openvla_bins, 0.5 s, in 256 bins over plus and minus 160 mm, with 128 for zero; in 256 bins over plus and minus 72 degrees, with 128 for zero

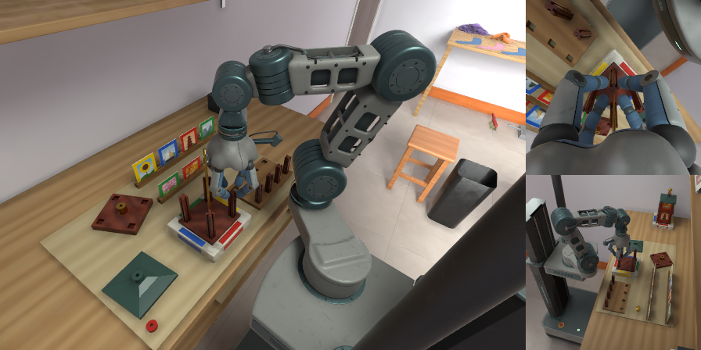R -75 29 682, -8 72 68, -55 54 -64, 30, tips 0 -25 157, 25 0 157, 0 25 157, -25 0 157. Base. Camera 655, 8 -72 -68

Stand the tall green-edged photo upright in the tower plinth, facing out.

128 123 124 128 128 128 49 128 128 128 128 128 128 128 128 128 128 128 128 128 128 128
